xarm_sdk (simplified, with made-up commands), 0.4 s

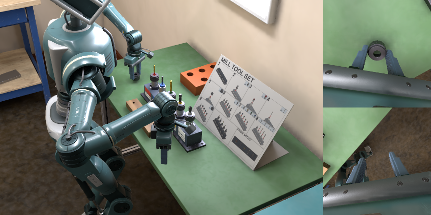R 262 -450 1031, 0 0 -100, -30 -95 0, 54. L 283 314 853, 0 1 -100, -73 -69 0, 42. Base. Camera 35 -1441 2014, 17 77 -61, 98 -21 0
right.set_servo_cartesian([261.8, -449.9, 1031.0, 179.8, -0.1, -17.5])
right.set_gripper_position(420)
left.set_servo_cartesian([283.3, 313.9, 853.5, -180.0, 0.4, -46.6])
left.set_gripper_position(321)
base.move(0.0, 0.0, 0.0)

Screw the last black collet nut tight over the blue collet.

right.set_servo_cartesian([261.8, -449.8, 1031.1, 179.8, -0.1, -17.5])
left.set_servo_cartesian([287.1, 305.8, 927.1, -179.7, 0.2, -31.0])
left.set_gripper_position(230)
